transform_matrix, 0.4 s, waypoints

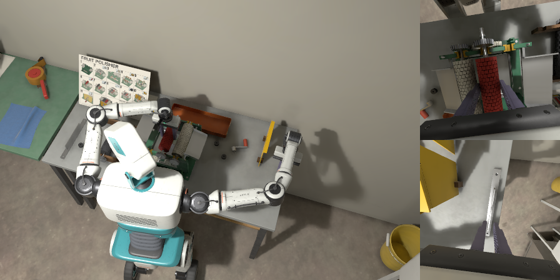R 353 -602 94, -25 5 -97, -20 -98 1, 19. L 454 -11 157, 2 0 -100, 15 99 0, 57. Base. Camera -559 -346 1832, 52 6 -85, 15 -99 2
right matrix: 0.946 -0.203 -0.254 0.353 -0.198 -0.979 0.046 -0.602 -0.258 0.007 -0.966 0.094; gripper: 0.019
left matrix: -0.989 0.145 0.018 0.454 0.145 0.989 -0.003 -0.011 -0.019 0.000 -1.000 0.157; gripper: 0.057
base: 0.000 0.000 0.000

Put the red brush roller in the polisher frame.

right matrix: 0.946 -0.203 -0.254 0.353 -0.198 -0.979 0.046 -0.601 -0.258 0.007 -0.966 0.094
left matrix: -0.988 0.146 0.048 0.454 0.146 0.989 -0.012 -0.011 -0.049 -0.005 -0.999 0.148; gripper: 0.047
